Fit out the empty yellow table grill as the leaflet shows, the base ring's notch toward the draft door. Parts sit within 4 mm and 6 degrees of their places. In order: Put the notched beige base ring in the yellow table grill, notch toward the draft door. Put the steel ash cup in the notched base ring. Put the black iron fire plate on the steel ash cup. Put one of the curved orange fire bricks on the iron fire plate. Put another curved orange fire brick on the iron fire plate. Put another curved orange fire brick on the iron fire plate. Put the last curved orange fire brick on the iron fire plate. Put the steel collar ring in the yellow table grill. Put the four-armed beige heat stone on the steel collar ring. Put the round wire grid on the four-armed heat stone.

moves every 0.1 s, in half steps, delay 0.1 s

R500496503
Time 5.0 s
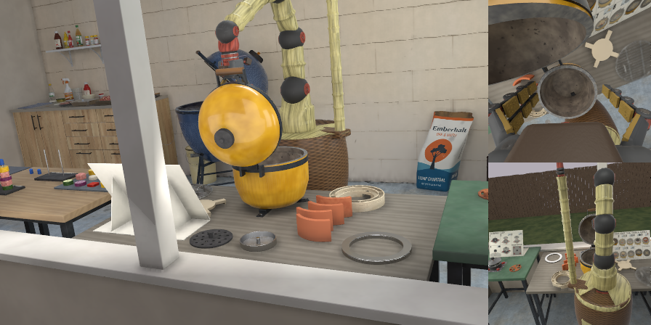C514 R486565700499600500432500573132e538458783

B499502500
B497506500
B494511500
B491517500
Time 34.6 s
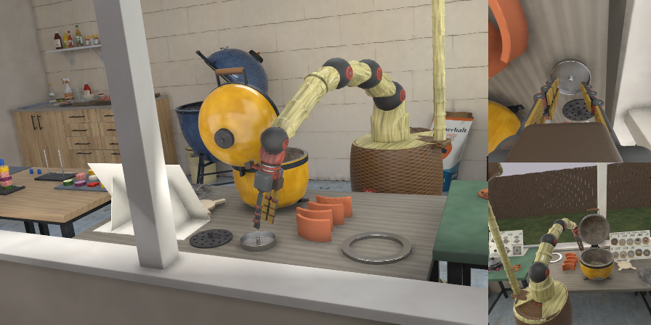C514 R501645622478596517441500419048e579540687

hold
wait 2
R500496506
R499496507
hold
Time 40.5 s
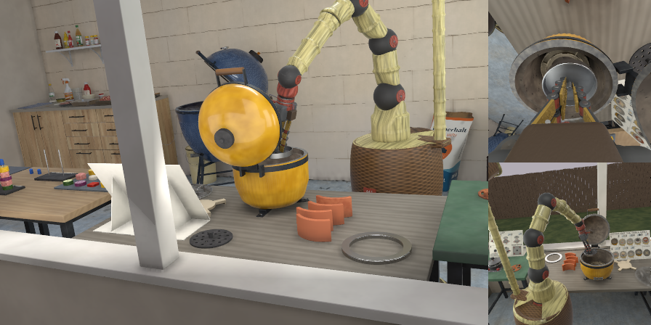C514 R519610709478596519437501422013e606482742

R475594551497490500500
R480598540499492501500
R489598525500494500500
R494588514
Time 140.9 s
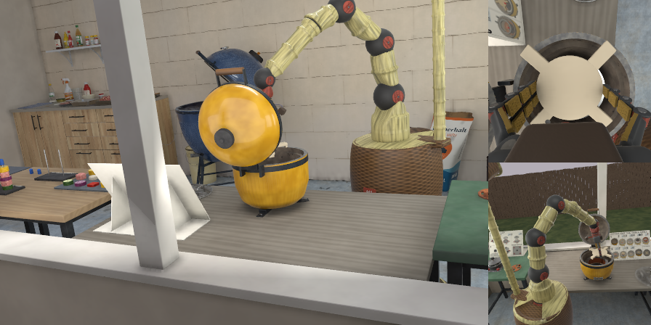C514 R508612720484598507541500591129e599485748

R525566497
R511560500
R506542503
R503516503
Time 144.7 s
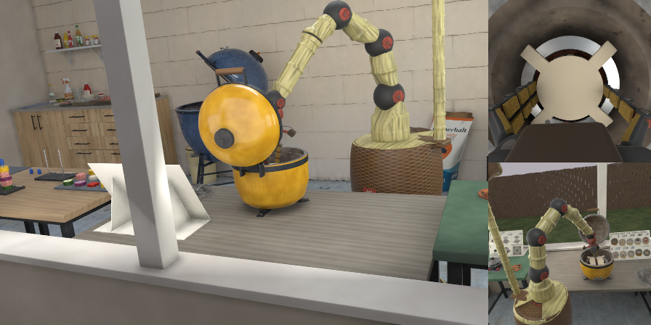C514 R512632719485599507542500591132e593491745

hold
hold
hold
R503482500
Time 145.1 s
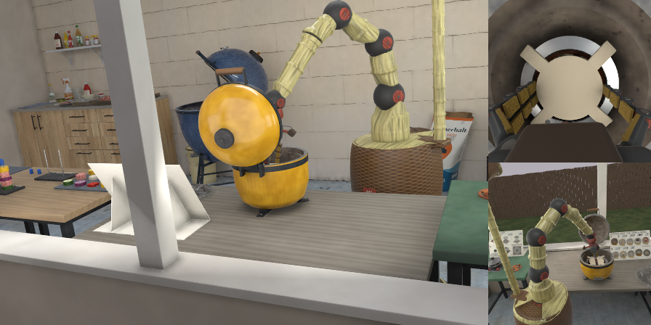C514 R512632719485599507542500591132e593491745

R501464501
R496440504500498500500
R487426513501494499500
R463422525500484497500
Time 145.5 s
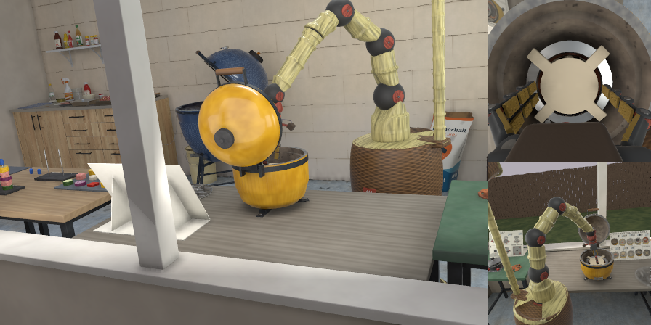C514 R511621720485599507540500591132e597487747

R442432541503472494500
R425446555503464492500
R418460559501462493460
R415468562501460493460
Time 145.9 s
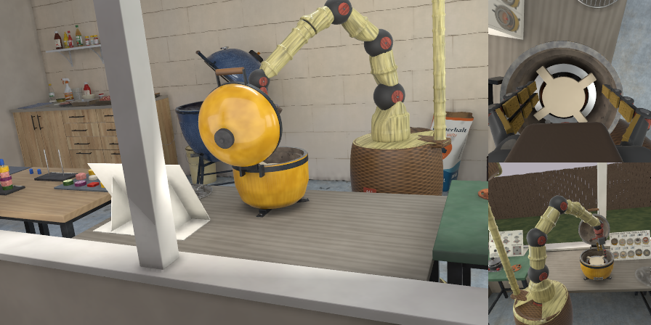C514 R497610730488599505518498598132e591487752

R417474564503458494460
R415480565501456496500
R415488565501456496460
R415496565501454496460
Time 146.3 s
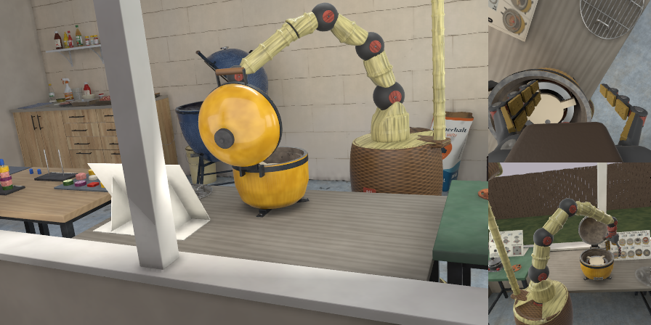C514 R478606744492600502486497599118e578493757

R415506562501452496460
R418518562501452496460
R419528561503450497460
R422538561501450499460
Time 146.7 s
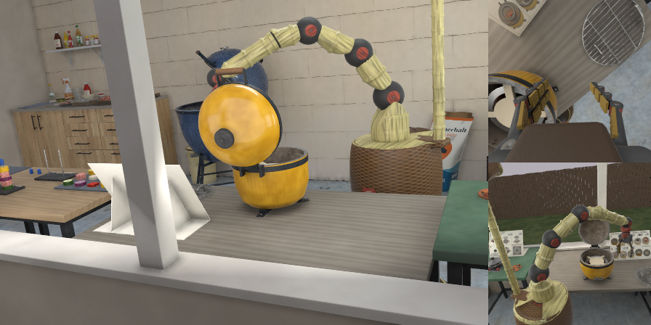C514 R463609755496600501457498590086e566502761

R425544558501450499460
R429550557501450499468
R431558555501450499500
R435566551500452500500
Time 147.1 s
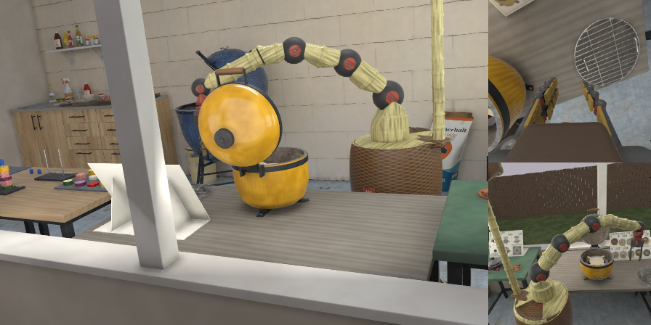C514 R444621769499600500424499565044e547526768

R443572545500458500500
R459576533500468500500
R476574521501480501500
R492560508500490503500
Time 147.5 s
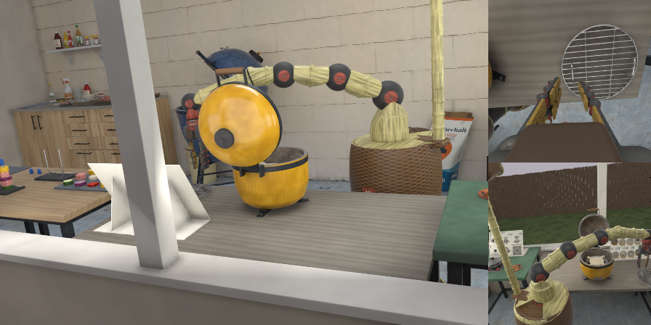C514 R435635776501600500411501546040e539544772

R499538501
R503516500
hold
hold
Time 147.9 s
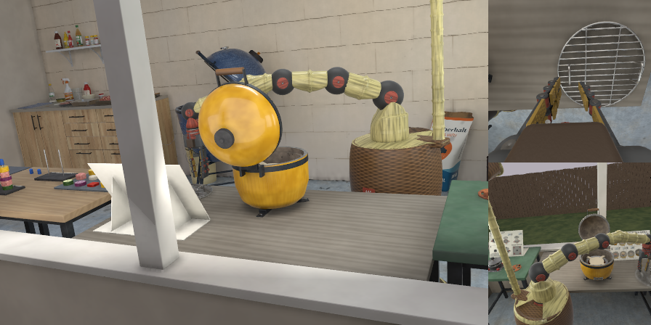C514 R434643777500600500410500543040e537551773

R504496499
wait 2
R507494499
hold
R507494499
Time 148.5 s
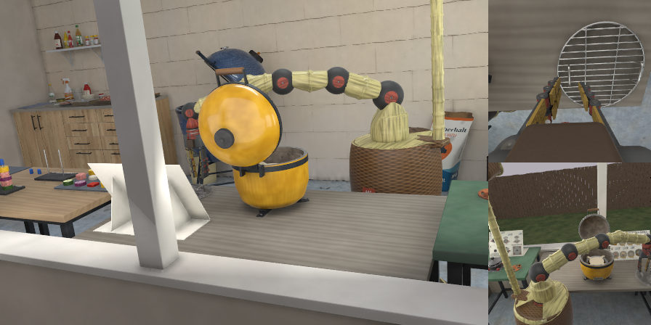C514 R434643777500600500410500544040e537550772

hold
hold
hold
R504508499
R506522500
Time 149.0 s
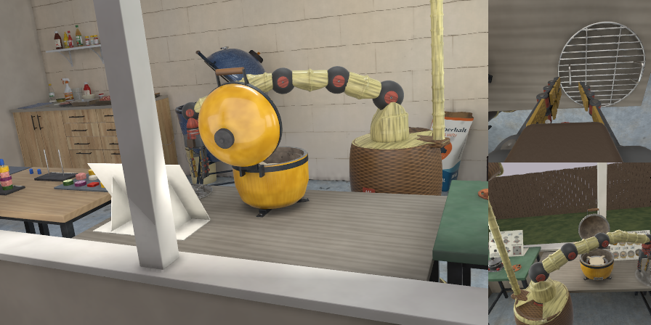C514 R434643777500600500410500544040e537551772

R506538500
R504544501
R504548501
R503544500
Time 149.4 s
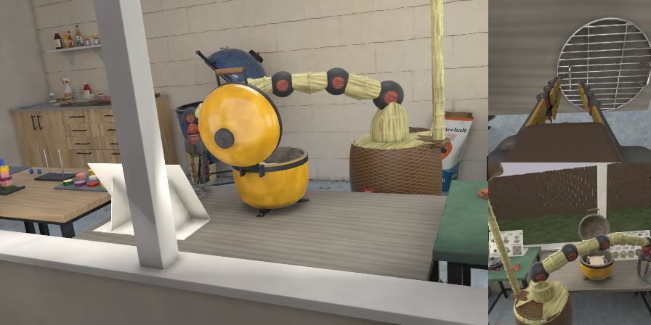C514 R434652777500600500410501544040e536556772

R504538499
R504528499
R506514500
hold
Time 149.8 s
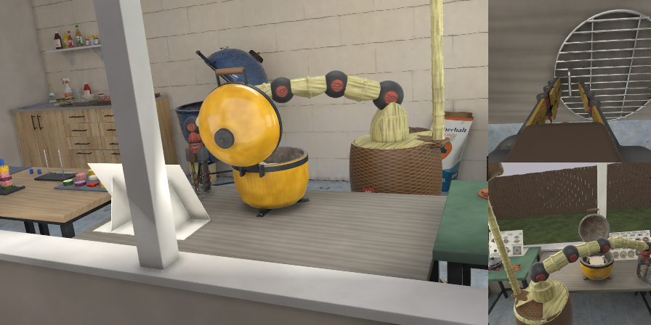C514 R434660777500600500410500544040e535561772

hold
R504494499500500500460
hold
hold
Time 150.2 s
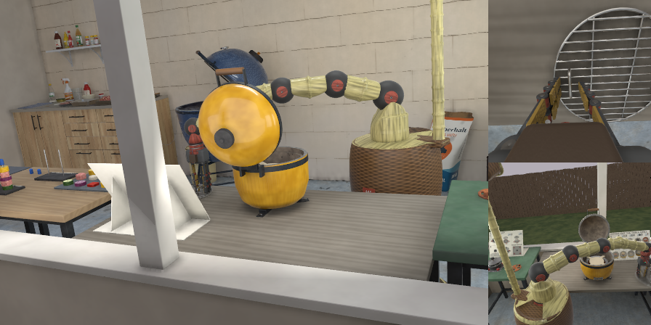C514 R434660777500600500410500544040e535561772

R504494501
hold
hold
hold
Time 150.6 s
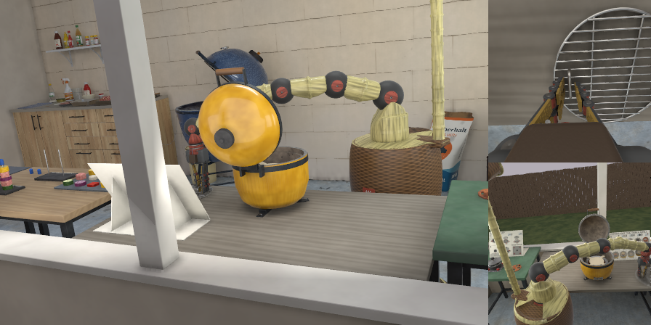C514 R434660777500600500410500544013e535561773

hold
hold
hold
hold
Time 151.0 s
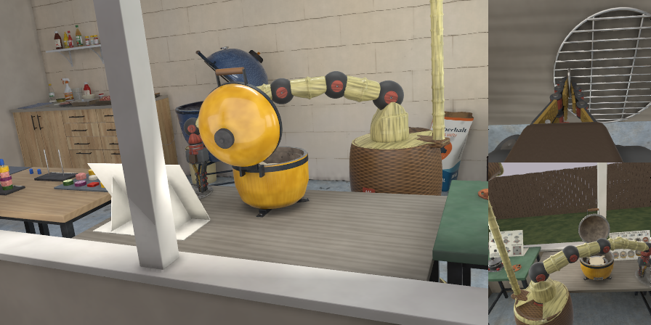C514 R434660777501600500410501543005e535561773

hold
hold
hold
R503480500
R504462499
